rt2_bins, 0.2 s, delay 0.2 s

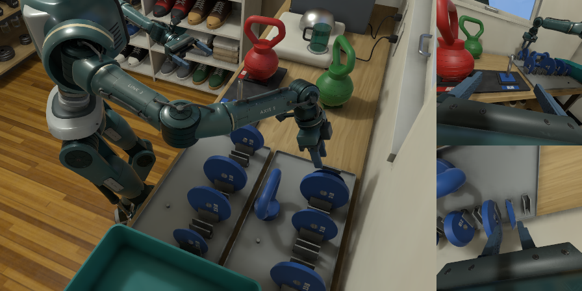R 612 -478 979, 30 -24 -92, 62 78 0, 34. L 391 81 972, 55 -83 -11, -83 -56 -1, 110. Base. Camera 189 -1044 1712, 17 67 -72, 97 -24 0

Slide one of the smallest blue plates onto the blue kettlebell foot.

0 136 125 108 128 128 128 177 128 128 128 128 128 128 0 128 128 128
